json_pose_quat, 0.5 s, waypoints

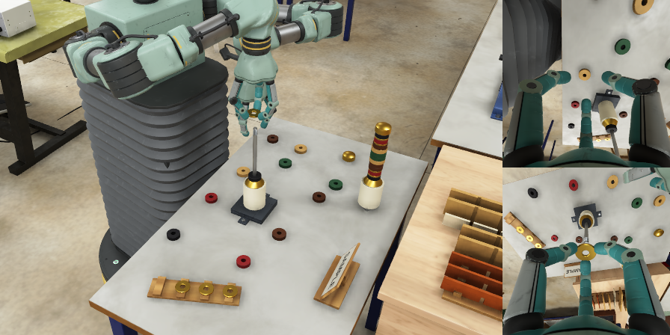R 489 -93 294, 0 0 -100, 50 87 0, 27, tips 0 -24 146, 20 11 146, -16 8 145. L 360 44 139, 0 0 -100, 64 77 0, 54, tips 0 35 146, 30 -17 146, -30 -18 147. Base. Camera 1112 -852 888, -51 61 -61, 76 65 1
{"right": {"position": [0.489, -0.093, 0.294], "rotation": [0.002, 0.258, 0.966, -0.001], "gripper": 0.027, "thumb": [0.000, -0.024, 0.146], "index": [0.020, 0.011, 0.146], "middle": [-0.016, 0.008, 0.145]}, "left": {"position": [0.360, 0.044, 0.139], "rotation": [0.002, 0.342, 0.940, -0.002], "gripper": 0.054, "thumb": [0.000, 0.035, 0.146], "index": [0.030, -0.017, 0.146], "middle": [-0.030, -0.018, 0.147]}, "base": [0.000, 0.000, 0.000]}

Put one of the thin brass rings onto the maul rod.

{"right": {"position": [0.493, -0.091, 0.247], "rotation": [0.039, 0.258, 0.965, -0.001], "gripper": 0.012, "thumb": [0.001, -0.006, 0.138], "index": [0.007, -0.004, 0.138], "middle": [-0.013, 0.002, 0.143]}, "left": {"position": [0.360, 0.045, 0.139], "index": [0.030, -0.018, 0.146], "middle": [-0.031, -0.018, 0.147]}}
